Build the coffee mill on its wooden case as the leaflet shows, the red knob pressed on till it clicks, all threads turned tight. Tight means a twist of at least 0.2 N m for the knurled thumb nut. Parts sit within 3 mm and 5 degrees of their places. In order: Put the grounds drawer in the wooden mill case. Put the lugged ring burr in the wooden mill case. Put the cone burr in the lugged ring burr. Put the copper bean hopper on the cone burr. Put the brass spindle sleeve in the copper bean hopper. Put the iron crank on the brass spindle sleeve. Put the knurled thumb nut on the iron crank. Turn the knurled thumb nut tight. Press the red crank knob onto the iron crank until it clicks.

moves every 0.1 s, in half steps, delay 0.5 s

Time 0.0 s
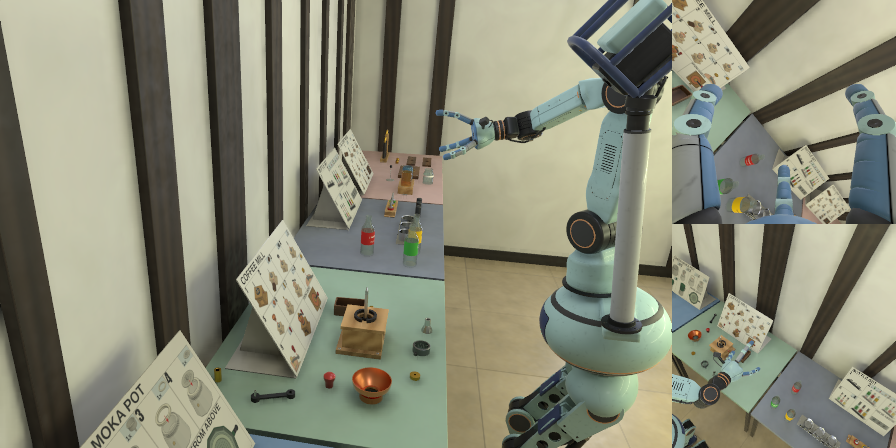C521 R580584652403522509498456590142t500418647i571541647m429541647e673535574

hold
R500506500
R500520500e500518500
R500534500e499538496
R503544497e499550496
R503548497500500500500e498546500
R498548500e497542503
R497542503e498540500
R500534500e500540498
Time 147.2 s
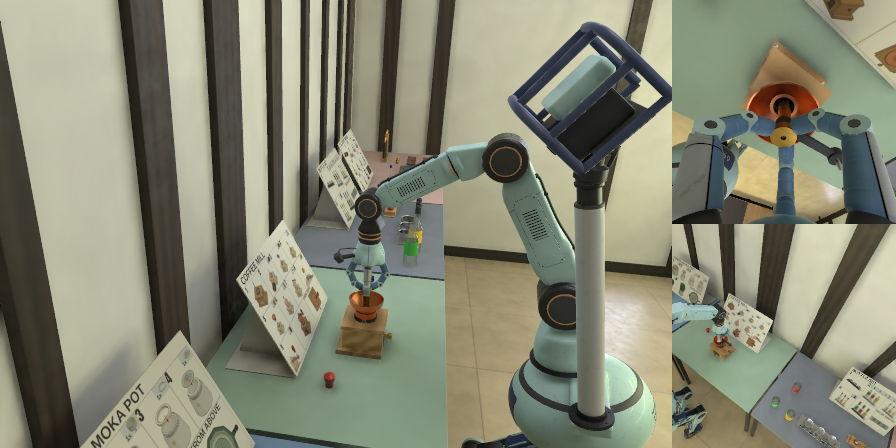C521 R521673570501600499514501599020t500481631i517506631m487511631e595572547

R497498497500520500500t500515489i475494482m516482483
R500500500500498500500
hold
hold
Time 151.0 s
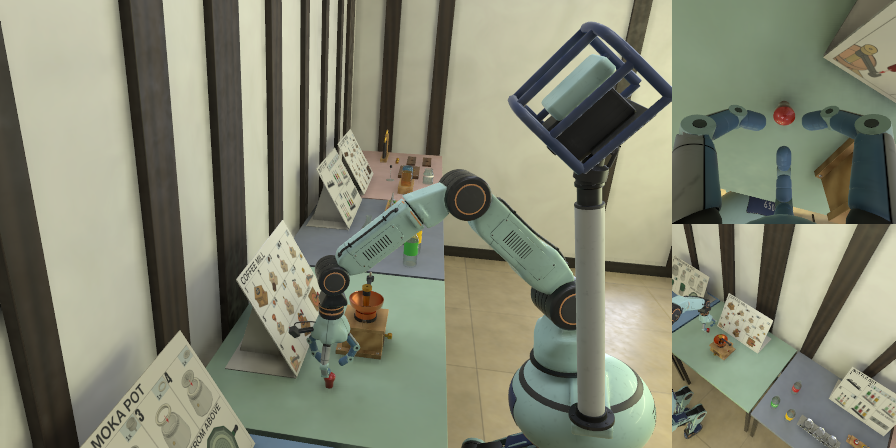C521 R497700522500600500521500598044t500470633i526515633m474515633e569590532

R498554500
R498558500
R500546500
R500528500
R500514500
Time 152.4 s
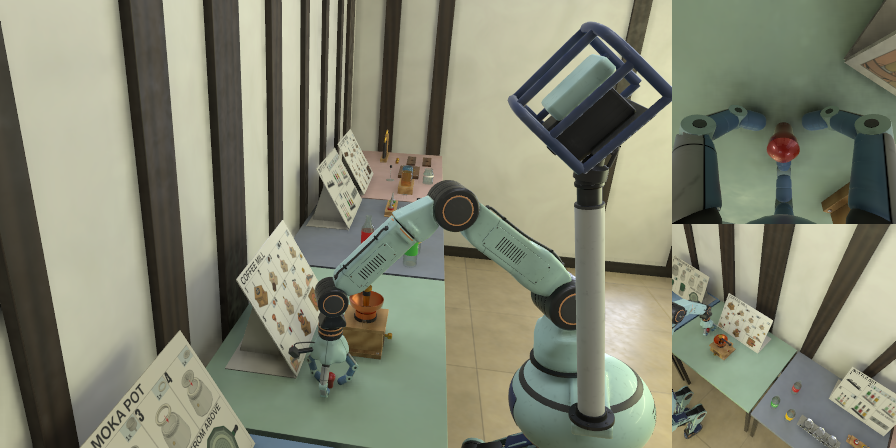C521 R497714522500600499521501598044t500470633i526515633m474515633e563597532

Rt500503500i495497500m505497500
Rt500504500i495497500m505497500
Rt500504500i495497500m505497500
Rt500501500i499500500m501500500
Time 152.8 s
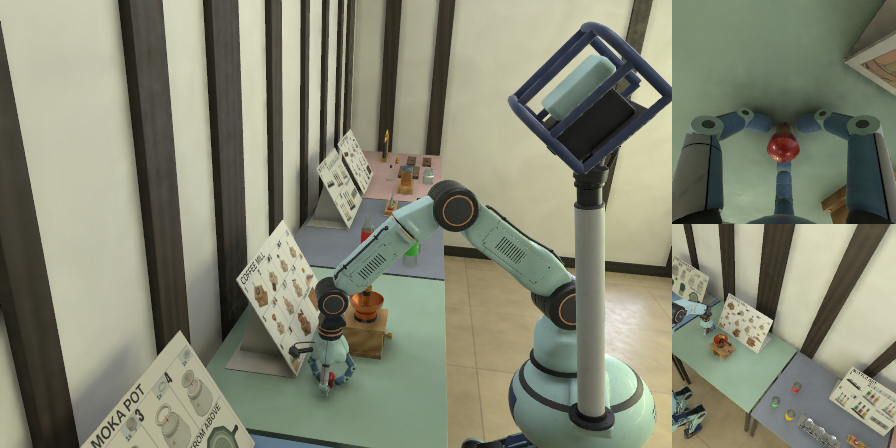C521 R497714522500600499521501598028t500478633i519511633m481511633e563597532

Rt500505496i491495493m509495493
Rt500512491i482490485m517490485
Rt500517487i477487478m523487478
Rt500516489i478488480m521488481
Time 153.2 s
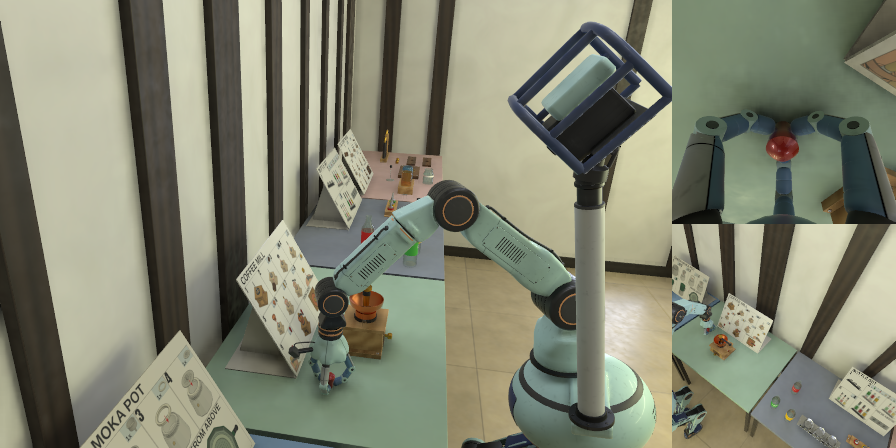C521 R497714522500600499521501598019t500481633i514508634m486508633e563597532

hold
hold
R500482500
R500460502500502500500
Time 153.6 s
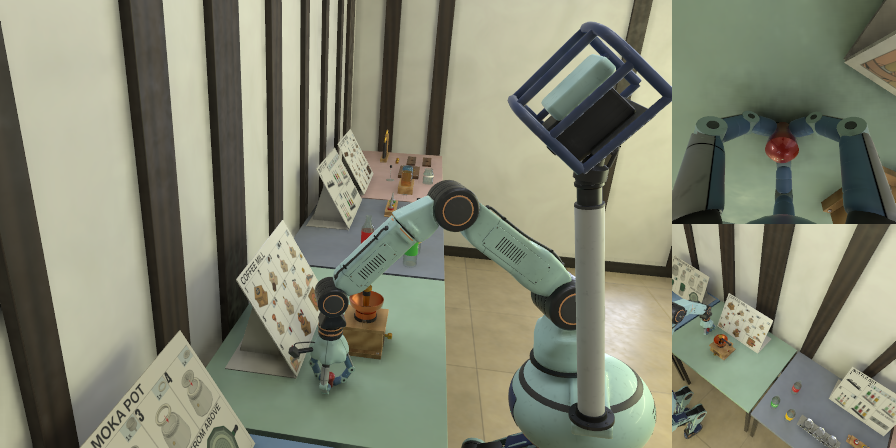C521 R497714522500600499521501598015t500483631i513507632m487507631e563597532

R504434509500508500500
R509414518500514500500
R515406533500520500500
R521410548500524500500
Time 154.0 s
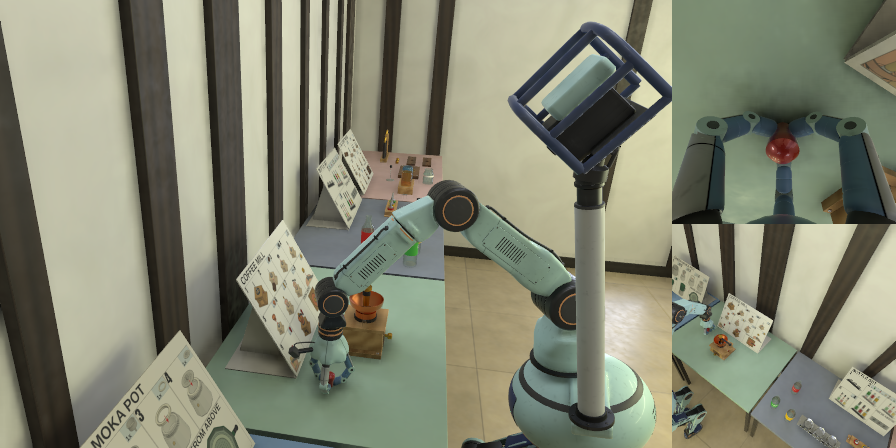C521 R497713522500600499521501598015t500483631i513507632m487507631e564596532

R524418560500526500500
R526424570501526498500
R532432577501528498500
R533436582500530498500
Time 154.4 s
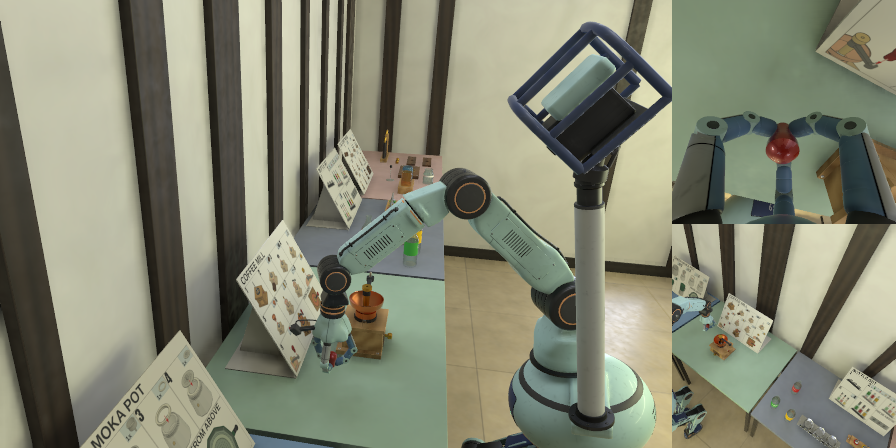C521 R498698525499600499528501596015t500483631i513507632m487507631e569590534

R534442584500530500500
R534448586502532500500
R537452590501532498500
R538456592501530498500
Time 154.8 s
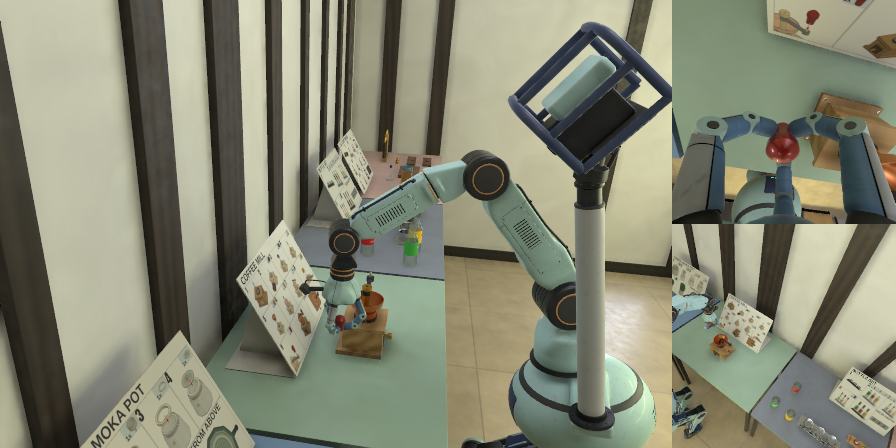C521 R504681539499600500547501588015t500483631i513507632m487507631e580580539

R536462594502528500500
R537466596502526500500
R539478595501524498500
R535492590500520500500
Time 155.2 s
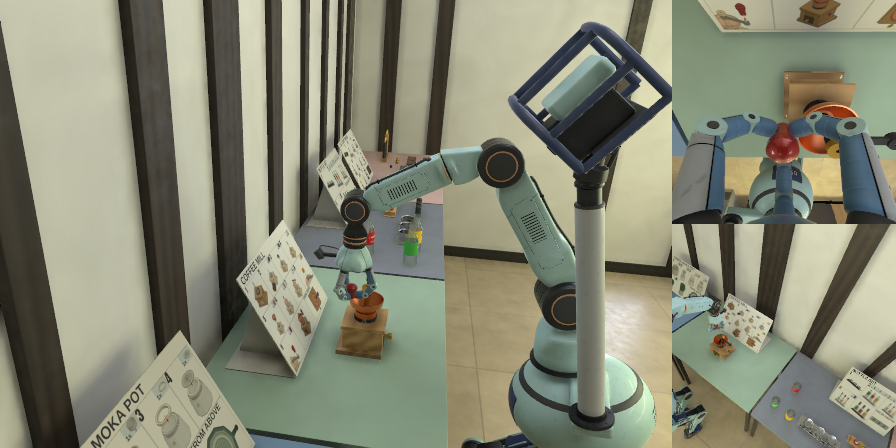C521 R512667560500600500568501573015t500483631i513507632m487507631e592573545

R528514569500514500500
R520532545502510500500
R509534520502506500500
R501526506
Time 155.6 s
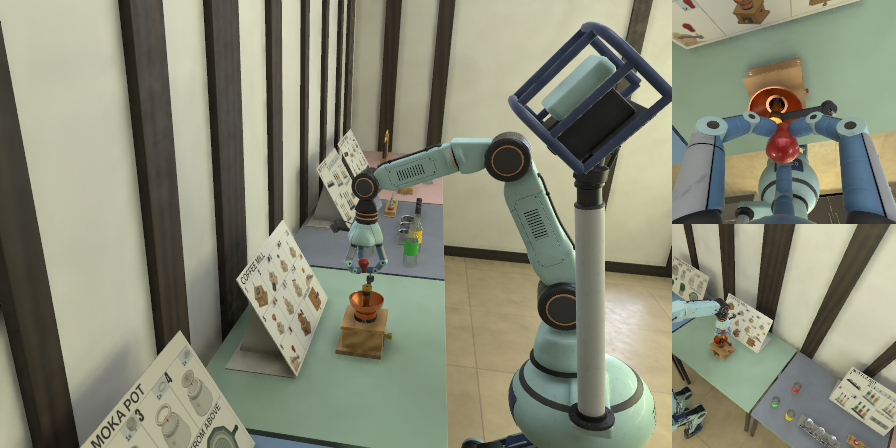C521 R521660581500600500582500558015t500483631i513507632m487507631e597571549

hold
R500504500
hold
hold
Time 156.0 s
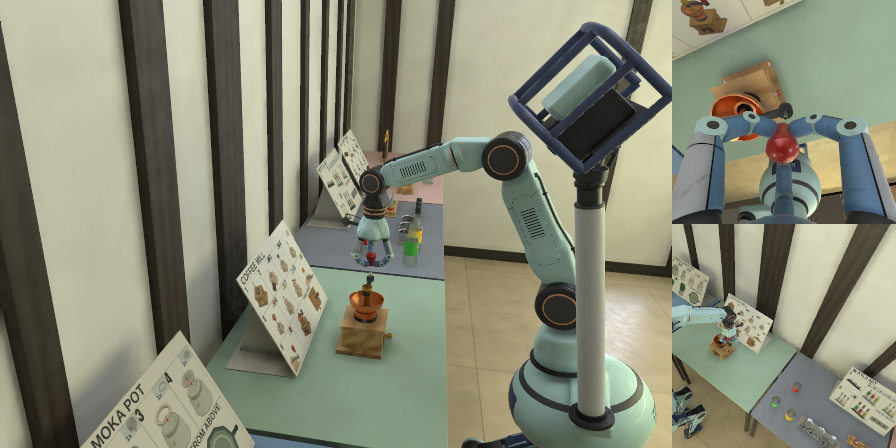C521 R525665591500600500586500551015t500483631i513507632m487507631e597572553

hold
R500502498
R500506498
R502508500
R502510500
R500510500
R500510500
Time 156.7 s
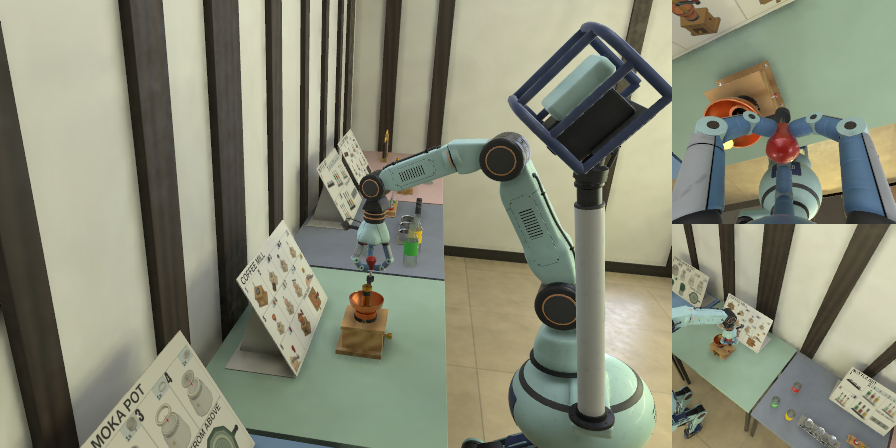C521 R525667592500600500586500551015t500483631i513507632m487507631e596573553

R500508500
R500508500
R500506500
hold
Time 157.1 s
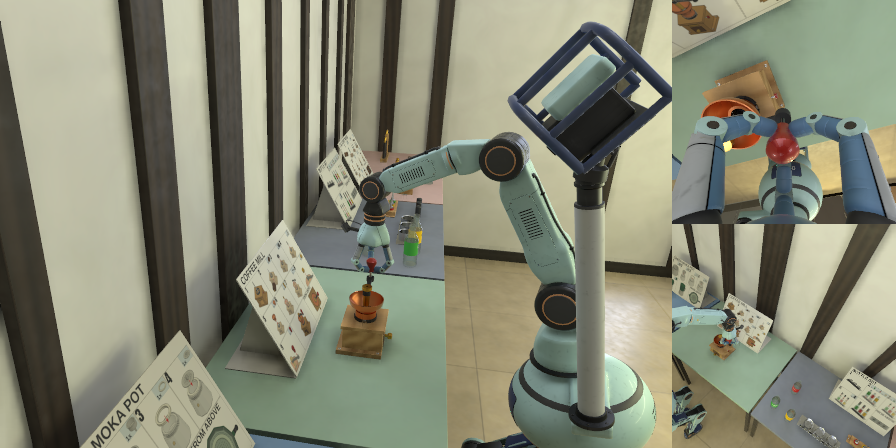C521 R525669591500600500586500551015t500483631i513507632m487507631e596573553

hold
R500502500
R500504500
R500508500
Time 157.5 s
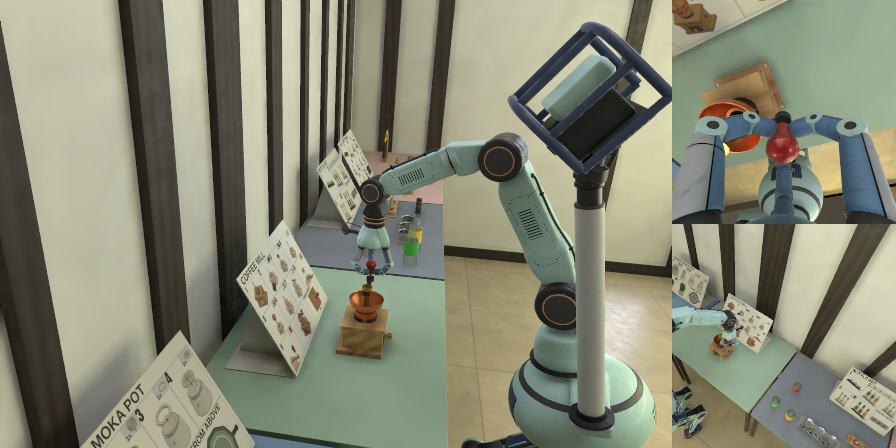C521 R525670591500600500586500551015t500483631i513507632m487507631e595573553

R500508500
R500508500
R500508500
R500510500
R500510500
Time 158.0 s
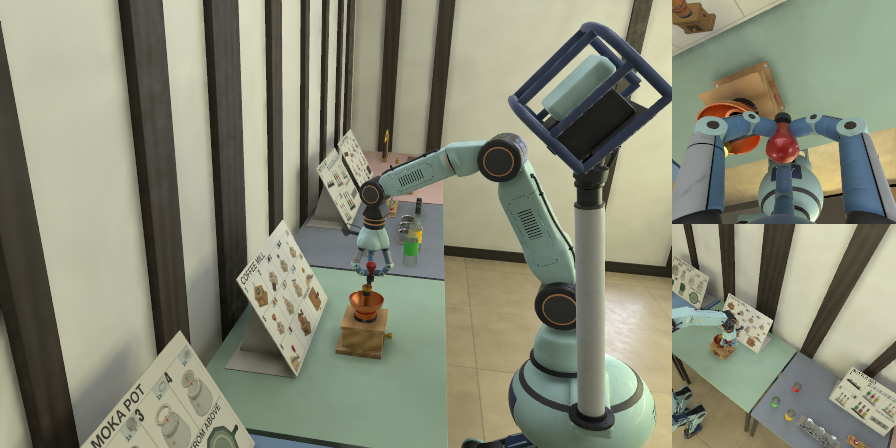C521 R525671591500600500586500551015t500483631i513507632m487507631e595573553

R500514500
R500516500
R500520500
R500520500500502498500
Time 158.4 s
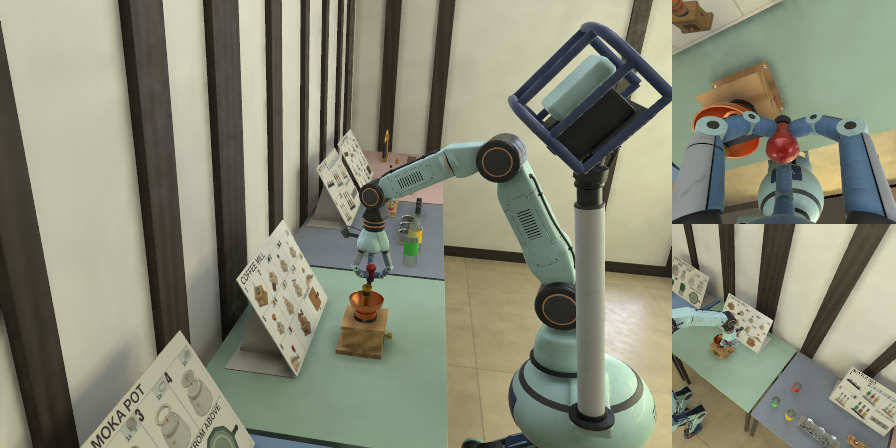C521 R525673591500600500586500551015t500483631i513507631m487507631e595574554

hold
hold
R500512500
R500510500
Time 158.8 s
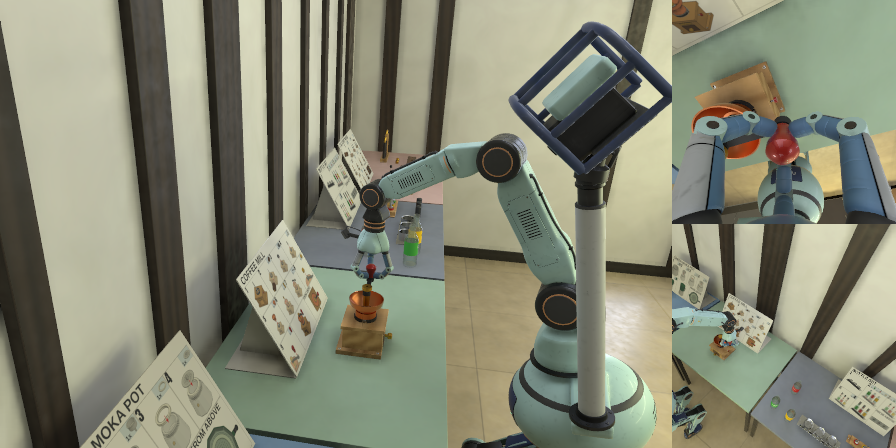C521 R525673591499600500586501551015t500483631i513507631m487507630e594574554

R500506500
R500502500
hold
hold
R500500500
R500498500
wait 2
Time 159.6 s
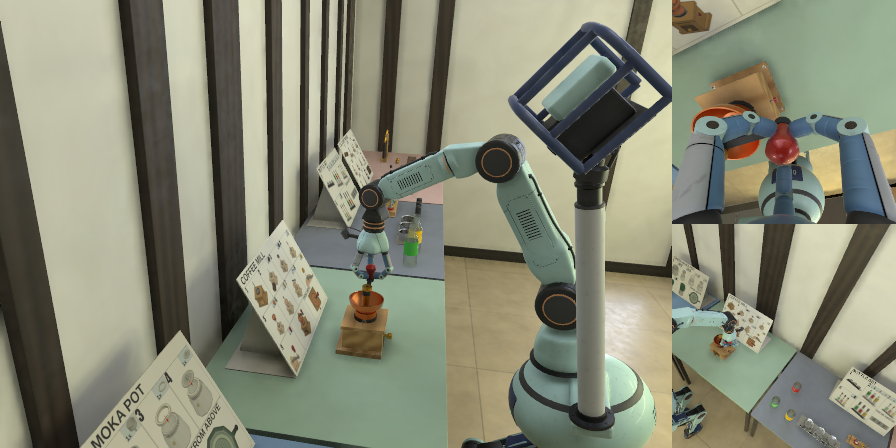C521 R525673591500600500587500550015t500483631i513507631m487507631e594574554

Rt500508495i488493492m512493492
Rt500500499i499500500m501500500
R500500500t500498500i501501500m498501500
Rt500496500i503502500m497502500
Rt500490500i510506500m490505500
Rt500487502i513508500m487507500
Rt500493502i510506501m491505501
R500498500t500498501i504503501
R500486500
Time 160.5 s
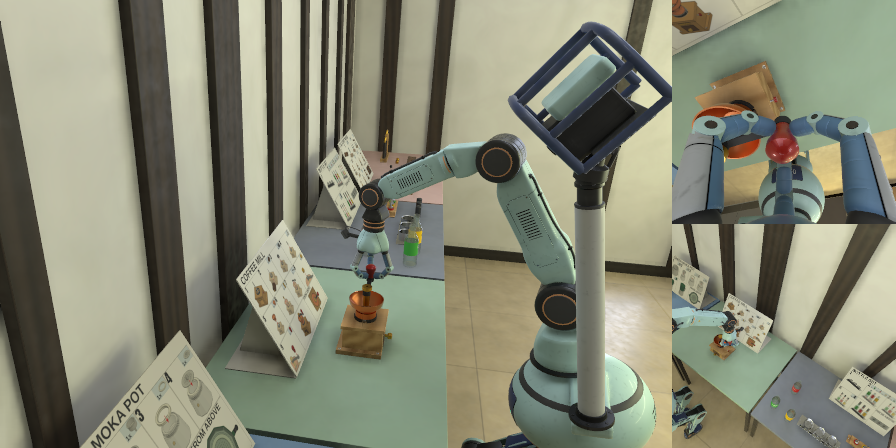C521 R525673591500600500587500550018t500481631i514508632m486508632e594574554

R500468500
R502444500
R502424500
R510408489
